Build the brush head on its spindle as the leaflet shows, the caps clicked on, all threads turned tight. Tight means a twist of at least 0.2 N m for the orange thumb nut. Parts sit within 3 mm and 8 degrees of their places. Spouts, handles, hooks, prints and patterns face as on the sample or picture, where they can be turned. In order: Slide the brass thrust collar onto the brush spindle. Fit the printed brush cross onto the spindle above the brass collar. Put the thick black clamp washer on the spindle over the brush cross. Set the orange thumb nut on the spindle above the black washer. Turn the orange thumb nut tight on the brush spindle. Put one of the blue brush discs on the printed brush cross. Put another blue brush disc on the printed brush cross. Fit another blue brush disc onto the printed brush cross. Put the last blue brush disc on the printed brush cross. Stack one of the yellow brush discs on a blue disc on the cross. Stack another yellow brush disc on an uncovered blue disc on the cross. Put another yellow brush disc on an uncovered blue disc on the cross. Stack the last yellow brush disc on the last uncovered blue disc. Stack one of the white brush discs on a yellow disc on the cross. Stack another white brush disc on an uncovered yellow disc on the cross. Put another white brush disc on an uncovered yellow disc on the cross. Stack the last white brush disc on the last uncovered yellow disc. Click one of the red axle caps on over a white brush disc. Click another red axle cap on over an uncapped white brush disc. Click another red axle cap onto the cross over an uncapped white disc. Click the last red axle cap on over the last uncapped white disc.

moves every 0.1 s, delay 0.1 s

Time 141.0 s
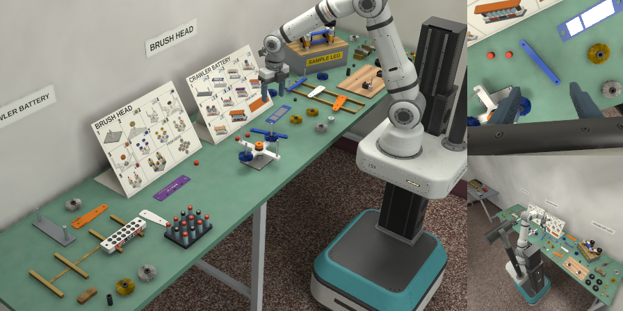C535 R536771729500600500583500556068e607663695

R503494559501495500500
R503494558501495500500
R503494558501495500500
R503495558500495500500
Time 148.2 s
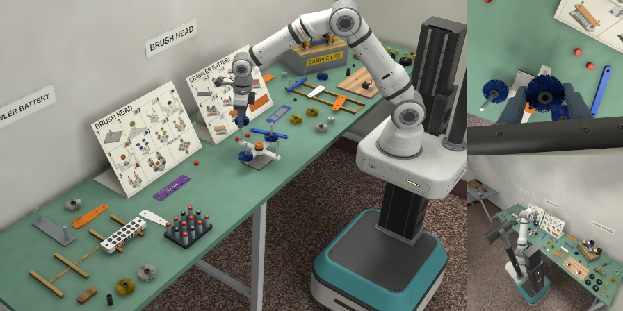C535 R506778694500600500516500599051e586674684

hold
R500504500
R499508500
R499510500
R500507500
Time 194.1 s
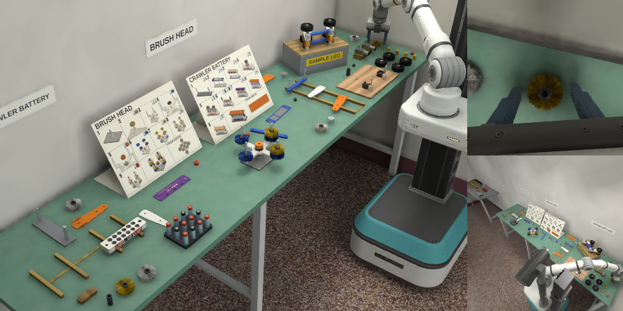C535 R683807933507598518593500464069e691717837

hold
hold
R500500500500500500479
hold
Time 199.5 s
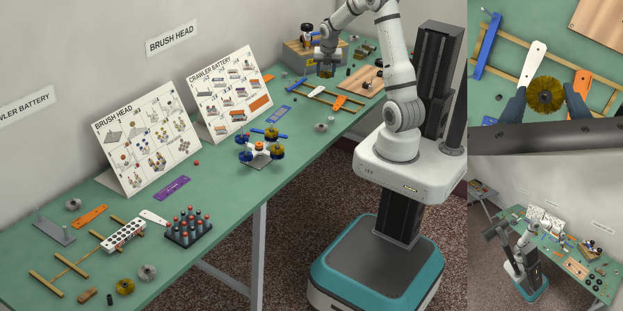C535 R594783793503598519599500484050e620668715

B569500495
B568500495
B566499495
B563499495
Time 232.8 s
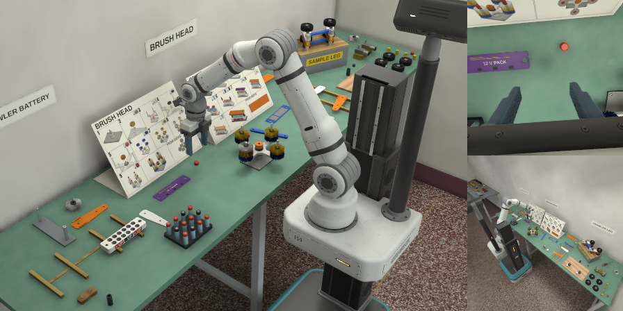C535 R465783657500600500561500580068e525670614

B560501505
B561500505
B561500505
B559500505
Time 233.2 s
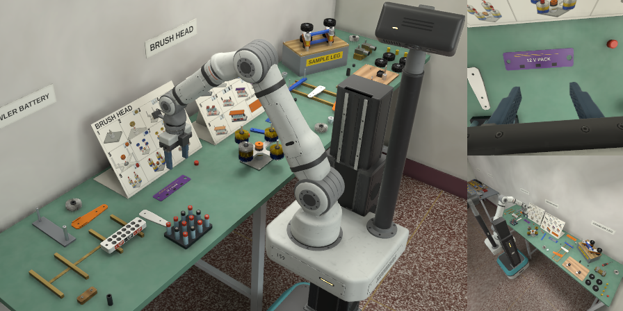C535 R449783637500600500560500580068e510670595

B556500505
B552501505
B547501505
B540501504
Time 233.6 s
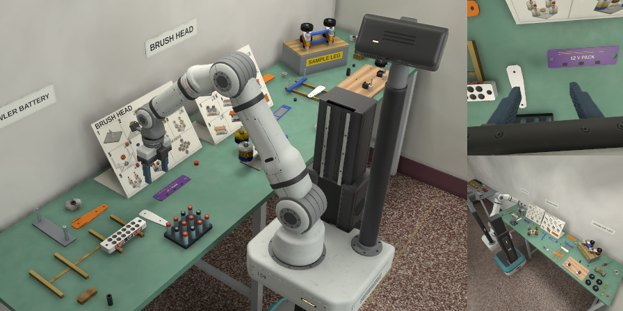C535 R434783618500600500559500581068e495670577

B533501502
B525501501
B516501500
B507501499
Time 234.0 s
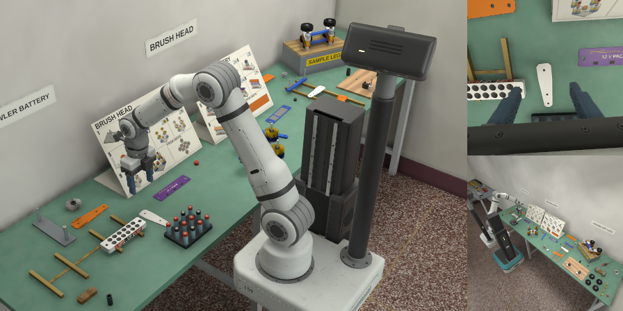C535 R424783606500600500558500581068e486670565

hold
hold
R493488501 B500500500
R484479502
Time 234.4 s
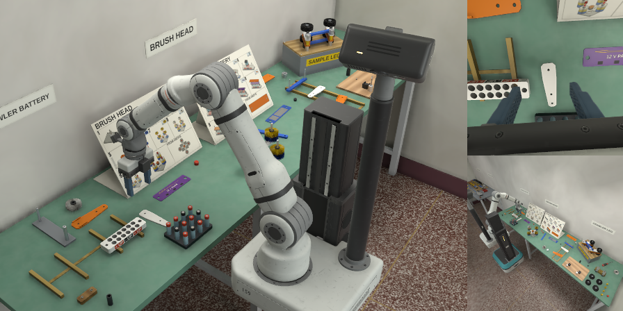C535 R423783605500600500558500581068e485670564

R469482505500499500500
R456494507500498500500
R448501508500498500500
R447501508500498500500
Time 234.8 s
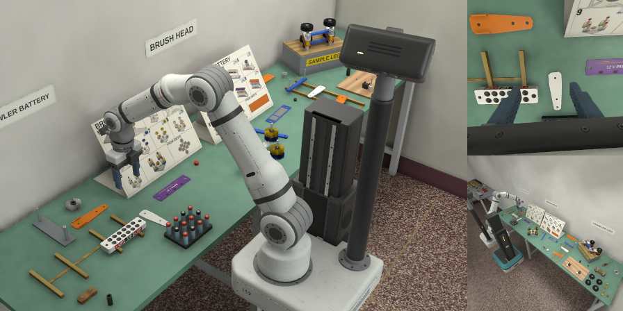C535 R412777607500600500557500582068e480673565

R448501507500498500500
R447502508500498500500
R448502508500498501500
R449501508
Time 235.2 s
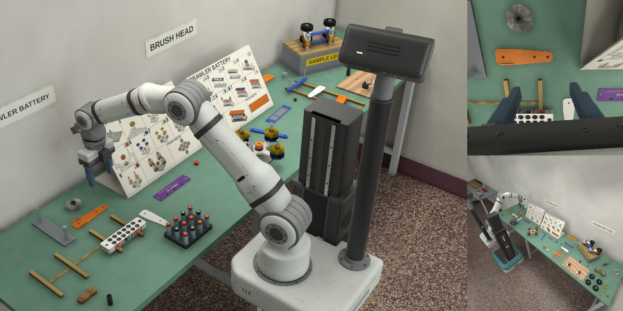C535 R390777610501600500555500584068e465686569

R457500507500499501500
R467501505
R482500503
hold
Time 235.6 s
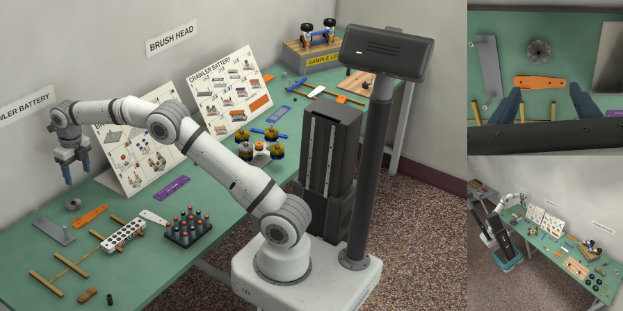C535 R372778613500600499554500584068e454703572

hold
R500499500500499500500
hold
R500500500
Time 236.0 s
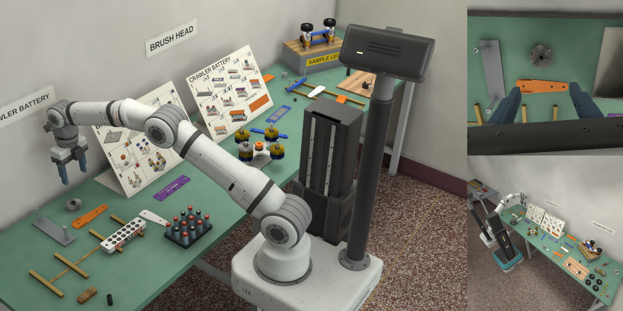C535 R371777613500600499553501585068e452705573

R500500500
R495501502
R489505503
R485518504
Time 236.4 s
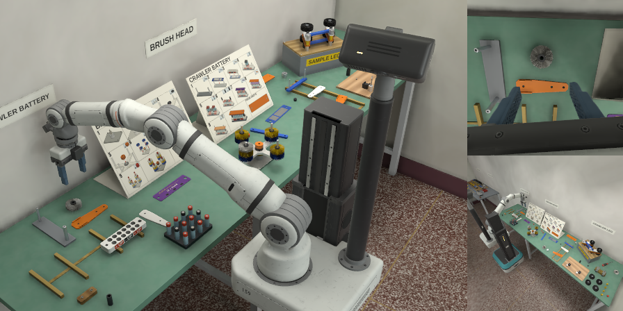C535 R370778614500600499553501585068e452706573

R485532504
R490540503
R495538502
R499531500
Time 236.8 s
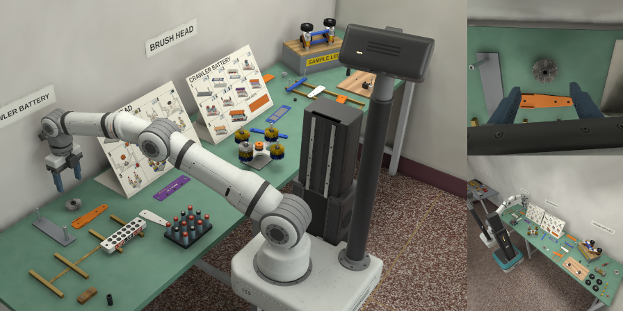C535 R365789615500600499553500585068e447718575

R500525500
R500515500
hold
hold
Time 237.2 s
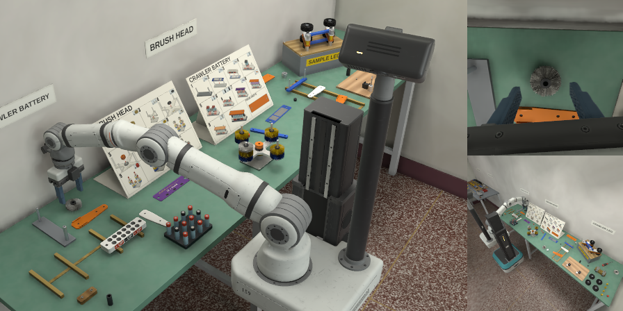C535 R364799615500600499553500585068e445722576

hold
hold
R501508500
R501517500
R500521500
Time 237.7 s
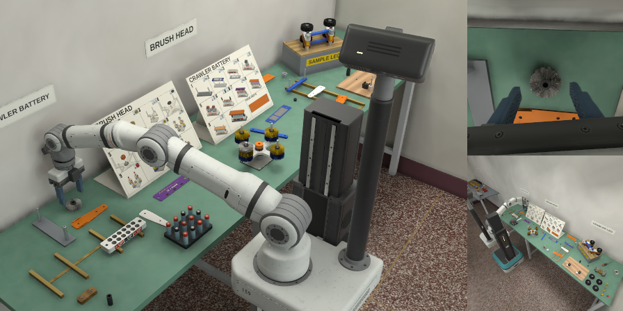C535 R364801615500600499553501585068e445722576

R499517501
R500514500
R501512500
R500508500
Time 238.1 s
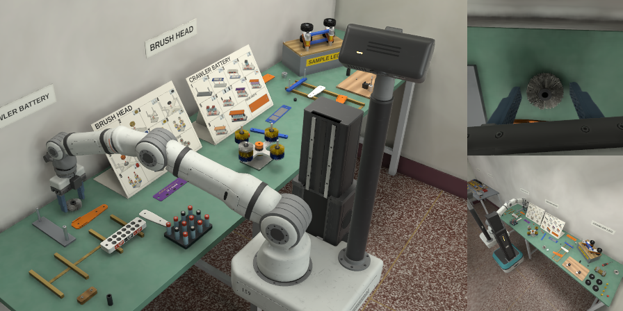C535 R364808616500600499553500585068e444726576

hold
hold
R500499500501500500479
hold
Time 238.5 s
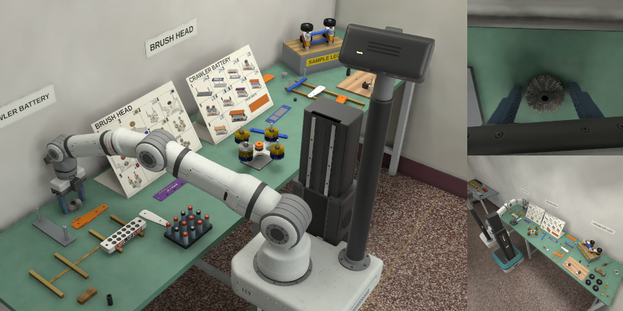C535 R364810616500600499553500585068e444727576

hold
hold
hold
hold
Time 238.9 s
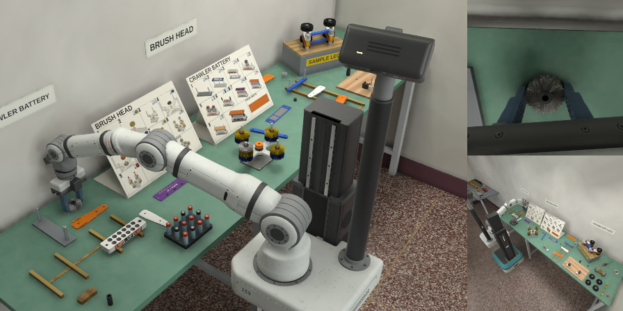C535 R364809616500600500553500585050e444727576

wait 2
R500484500
R500466500
R500450500
R501445500
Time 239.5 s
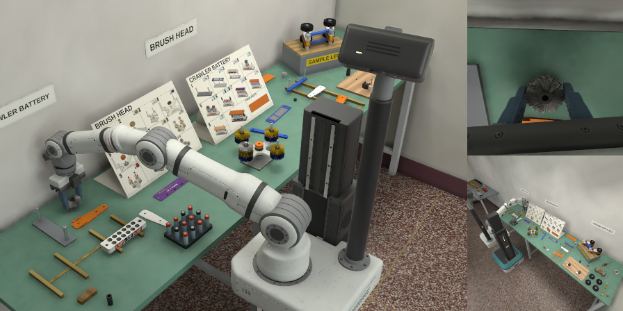C535 R364803616500600500553500585050e445723576

R501442501
R505446503499501500500
R520466512499506500500
R537487519500511500500
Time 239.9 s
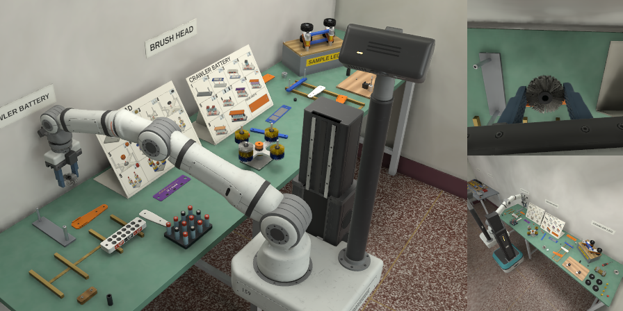C535 R365781616500600500553500585050e448715575

R550502513500512500500
R554506499500511500500
R555507487500508500500
R555506483500507499500
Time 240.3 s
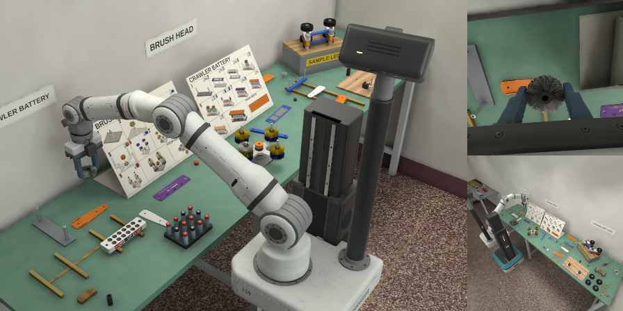C535 R383779620499600500565501576050e460696575

R555506481500506499500
R553506481500505499500
R546505484500504499500
R536504487499504499500
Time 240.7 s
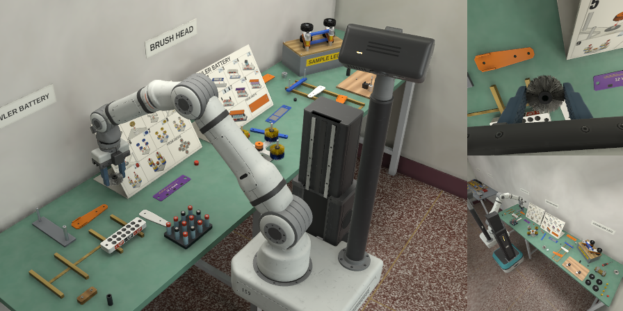C535 R405782612499600500572500570050e474679569

R520503493
hold
R500500500
hold
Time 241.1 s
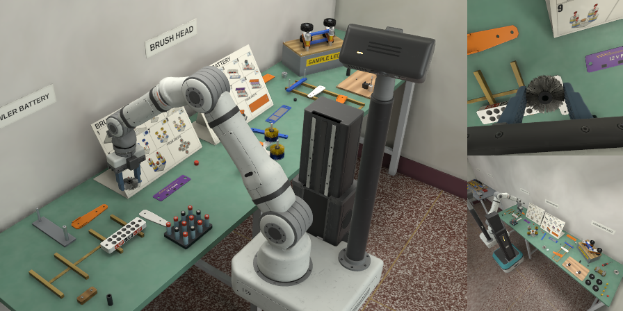C535 R415783609500600500574500567050e479674567

hold
B497500500
B491500500
B485500500
